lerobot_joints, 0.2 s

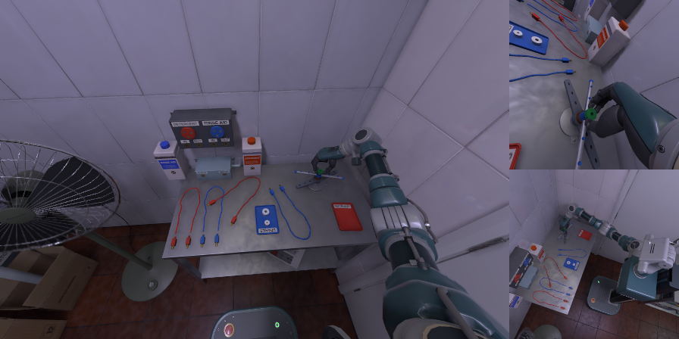R joints 47 36 -15 49 71 -85 -74, 627 -348 103, 0 0 -100, 49 87 0, 19, tips 16 29 124, 24 64 125, 6 63 125, -10 40 58, -21 40 53. Torso joints 592. Base. Camera 133 -11 679, 67 -5 -74, -8 -100 0
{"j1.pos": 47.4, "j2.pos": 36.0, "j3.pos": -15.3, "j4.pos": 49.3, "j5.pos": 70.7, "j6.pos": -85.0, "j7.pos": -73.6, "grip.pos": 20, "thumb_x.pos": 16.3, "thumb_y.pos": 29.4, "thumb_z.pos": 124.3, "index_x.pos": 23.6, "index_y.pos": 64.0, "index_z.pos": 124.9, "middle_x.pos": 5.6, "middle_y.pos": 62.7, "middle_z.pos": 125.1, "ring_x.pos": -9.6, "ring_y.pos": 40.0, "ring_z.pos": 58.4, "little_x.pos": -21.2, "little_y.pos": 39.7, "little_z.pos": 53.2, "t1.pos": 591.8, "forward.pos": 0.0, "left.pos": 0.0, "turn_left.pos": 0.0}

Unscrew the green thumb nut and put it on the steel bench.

{"j1.pos": 55.6, "j2.pos": 33.6, "j3.pos": -18.8, "j4.pos": 36.7, "j5.pos": 71.5, "j6.pos": -91.7, "j7.pos": -89.3, "grip.pos": 4, "thumb_x.pos": 16.2, "thumb_y.pos": 41.2, "thumb_z.pos": 121.2, "index_x.pos": 22.7, "index_y.pos": 58.4, "index_z.pos": 123.3, "middle_x.pos": 6.4, "middle_y.pos": 56.6, "middle_z.pos": 122.5, "ring_x.pos": -9.7, "ring_y.pos": 39.9, "ring_z.pos": 58.2, "little_x.pos": -21.0, "little_y.pos": 40.3, "little_z.pos": 52.3, "t1.pos": 591.7, "forward.pos": 0.0, "left.pos": 0.0, "turn_left.pos": 0.0}
